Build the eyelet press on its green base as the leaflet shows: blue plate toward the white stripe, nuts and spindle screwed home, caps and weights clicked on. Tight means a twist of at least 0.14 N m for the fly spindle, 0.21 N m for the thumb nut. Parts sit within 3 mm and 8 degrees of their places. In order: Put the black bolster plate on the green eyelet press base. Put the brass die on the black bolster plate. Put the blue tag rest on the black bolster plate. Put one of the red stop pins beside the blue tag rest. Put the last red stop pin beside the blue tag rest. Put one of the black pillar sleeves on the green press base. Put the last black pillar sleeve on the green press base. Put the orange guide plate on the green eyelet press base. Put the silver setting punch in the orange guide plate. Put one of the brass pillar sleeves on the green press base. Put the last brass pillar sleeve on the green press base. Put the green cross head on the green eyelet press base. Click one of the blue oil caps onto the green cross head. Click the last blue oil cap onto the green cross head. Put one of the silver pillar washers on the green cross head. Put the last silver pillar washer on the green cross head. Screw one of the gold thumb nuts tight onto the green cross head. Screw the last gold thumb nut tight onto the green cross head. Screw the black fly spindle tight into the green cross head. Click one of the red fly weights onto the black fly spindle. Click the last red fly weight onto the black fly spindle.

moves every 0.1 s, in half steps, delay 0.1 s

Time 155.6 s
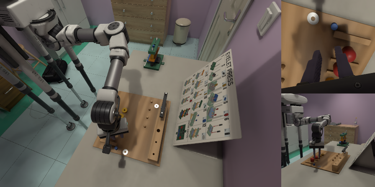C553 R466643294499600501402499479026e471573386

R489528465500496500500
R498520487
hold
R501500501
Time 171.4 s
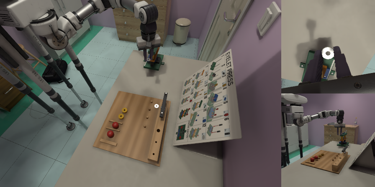C553 R506615398499600499402499479022e449562468

R529480604
R523492584
R515508552
R507518525
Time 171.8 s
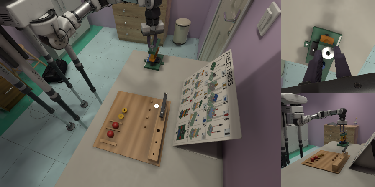C553 R512611419499600498402499480022e441563476

R503516508
hold
hold
hold
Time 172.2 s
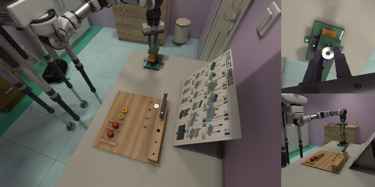C553 R513614422499600499402499480022e440564477

R499504499
R499510499
R500516500
R500516500
R500518500
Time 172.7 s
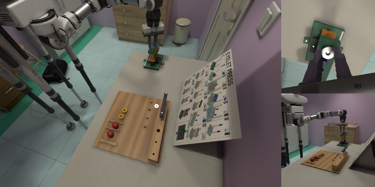C553 R513616422499600499402499480022e440565477

R500518500
R500518500
R500514500
R500510500
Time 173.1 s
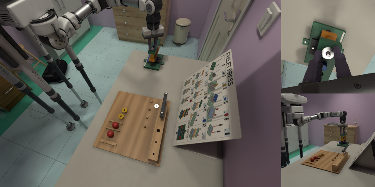C553 R513619422499600499402499480022e441567477

hold
hold
R500502500500502500511
hold
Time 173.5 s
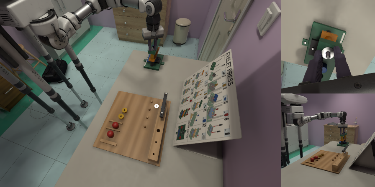C553 R513620422499600499402499480022e441567477

hold
hold
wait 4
R500488500
R500472497500498500500
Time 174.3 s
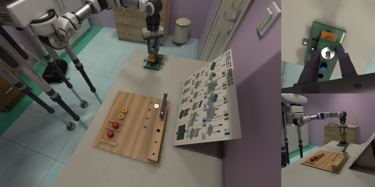C553 R512620422500600499402499481032e440567477

R501456487499496501500
R500454473497492500500
R502472445494484497500
R504494416491476497504
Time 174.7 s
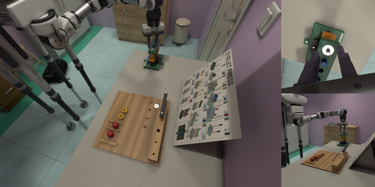C553 R513613420499600498402499478033e441564476

R505512395489470498500
R506520385488468495500
R504522384488466495500
R504522384488466495500
